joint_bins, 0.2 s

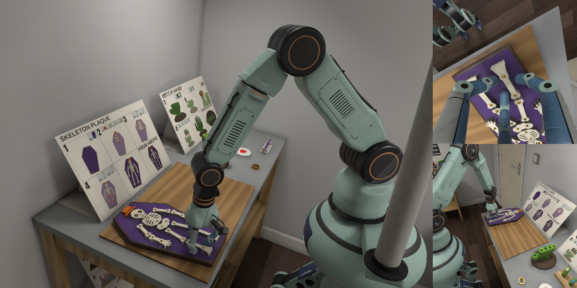R joints -30 35 116 -8 23 6, 357 229 44, -1 1 -100, 86 52 0, 31, tips 0 -22 146, 25 15 147, -18 10 146. Torso joints 278. Base. Camera 152 803 695, 28 -84 -47, -92 -37 11

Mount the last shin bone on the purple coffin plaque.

128 128 128 128 128 128 64 128 128 128 128 128 128 128 128 128 128 128 128 128
